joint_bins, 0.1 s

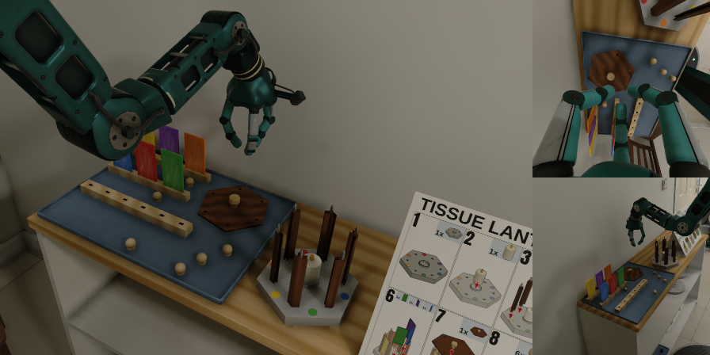R joints -28 23 88 -11 -75 -165, 517 207 210, -3 -2 -100, -98 -20 3, 24, tips 0 -20 152, 17 10 152, -18 10 152. Torso joints 826. Base. Camera 148 -474 668, 43 70 -57, 87 -48 8

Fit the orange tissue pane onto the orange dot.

117 134 114 128 137 128 42 128 128 128 128 128 128 128 128 128 128 128 128 128
